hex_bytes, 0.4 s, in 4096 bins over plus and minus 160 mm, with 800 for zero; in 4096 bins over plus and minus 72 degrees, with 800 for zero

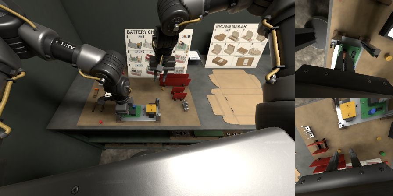R 64 377 386, 0 100 0, -100 0 -1, 33. L -110 482 249, 0 100 0, 0 0 100, 6. Base. Head -11 55. Camera 544, 0 82 57, 100 0 0

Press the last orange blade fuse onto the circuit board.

800800800800800800B3E8008036F6800800800D22800800800800800
